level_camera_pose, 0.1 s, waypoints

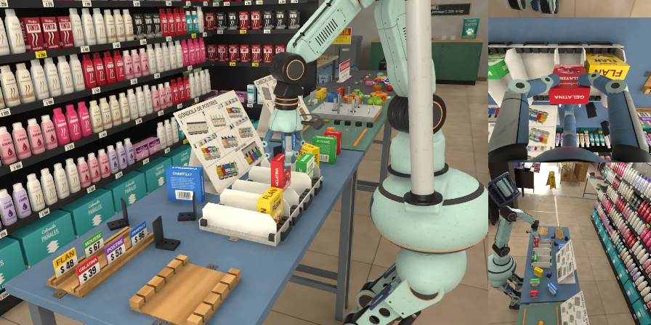R 97 388 1050, -3 100 2, -83 -1 -56, 40, tips 0 -26 146, 22 11 145, -29 16 147. Base. Camera 565, -1 35 94, 100 3 0
R524597512497600502417499444040t500500500i500500500m500500500 B500500500

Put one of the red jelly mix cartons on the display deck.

R524609512497600502417498444026t500504499i493501498m514492495 B500501500
